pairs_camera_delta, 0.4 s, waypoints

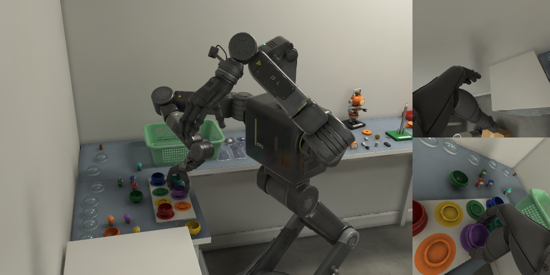R -112 207 1717, -1 91 42, -84 -24 49, 52, tips 15 10 124, 24 77 126, 6 78 126, -10 42 56, -22 42 51. L -8 -21 1081, 0 91 42, 84 -23 49, 96, tips 15 12 123, 21 -106 124, 4 -106 125, -13 -107 122, -28 -104 102. Base. Camera 952, 0 -91 -42

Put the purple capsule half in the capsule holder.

R: position x=-1 y=-4 z=-4 rotation rx=-0.1 ry=+0.1 rz=+0.0 grip=+13 thumb thumb_x=+0 thumb_y=-8 thumb_z=+0 index index_x=+0 index_y=+11 index_z=+0 middle middle_x=+0 middle_y=+10 middle_z=+0 ring ring_x=+0 ring_y=+0 ring_z=+3 little little_x=+1 little_y=-2 little_z=+2 | L: position x=+0 y=+0 z=+0 rotation rx=-0.1 ry=+0.1 rz=-0.1 | base forward=+0 left=+0 turn_left=+0.0
